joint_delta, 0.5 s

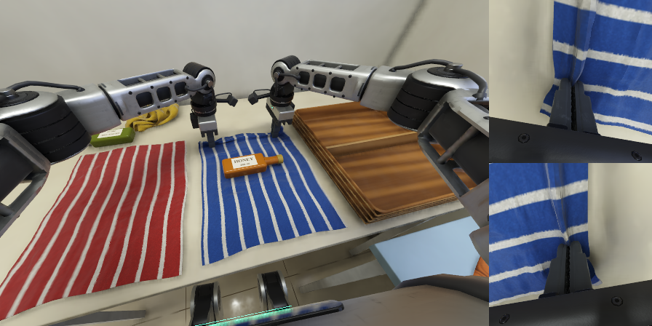R joints 87 28 -94 65 -90 83 -58, 564 -189 14, 1 0 -100, 100 9 1, 2. L joints 86 8 -92 58 -93 86 146, 546 36 14, 1 0 -100, -100 -10 -1, 2. Torso joints 313. Base. Head -9 49. Camera 117 -12 383, 65 -10 -75, -15 -99 0

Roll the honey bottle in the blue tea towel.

R499499500497499499498507 L497499499497500499498498 B500500500
